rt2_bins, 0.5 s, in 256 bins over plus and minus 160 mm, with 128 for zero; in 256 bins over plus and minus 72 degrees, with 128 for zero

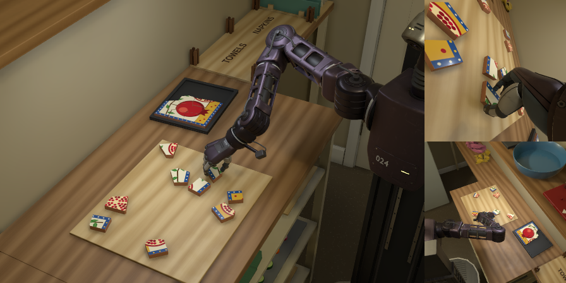R 269 -448 27, -11 -27 -96, 92 -39 0, 21, tips 13 16 104, 13 62 106, 6 36 62, -8 34 56, -18 33 50. Base. Camera 1232 467 1138, -57 -55 -60, -70 72 1

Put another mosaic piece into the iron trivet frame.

0 128 128 140 128 128 128 243 129 135 127 129 121 127 128 128 124 128 128 125 128 129 126 128 128 128
